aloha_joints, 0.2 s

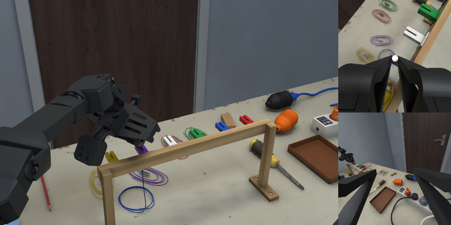R joints -70 -32 137 78 111 78, 268 -500 317, 72 69 -10, 68 -73 -10, 66. L joints 37 -18 120 13 51 153, 318 229 196, 26 -42 -87, -85 -53 0, 9. Camera -404 472 739, 78 -34 -53, -39 -92 1
[0.650, -0.320, 2.087, 0.229, 0.895, 2.678, 0.14, -1.224, -0.563, 2.390, 1.357, 1.943, 1.355, 1.00]

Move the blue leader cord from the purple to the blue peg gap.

[0.624, -0.297, 2.025, 0.243, 0.942, 2.642, 0.10, -1.224, -0.563, 2.390, 1.357, 1.943, 1.355, 1.00]
